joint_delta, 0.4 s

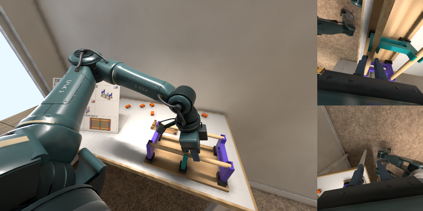R joints 147 72 -123 125 -64 99 126, 322 -300 223, 0 1 -100, -97 -26 0, 39. L joints 115 40 -109 127 -78 58 8, 356 59 132, 9 -33 -94, 96 26 0, 24. Torso joints 312. Base. Head 33 32. Camera 105 48 462, 71 46 -53, 54 -84 0

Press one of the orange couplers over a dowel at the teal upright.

R500500500500500500500500 L578714500572577613400526 B500500500
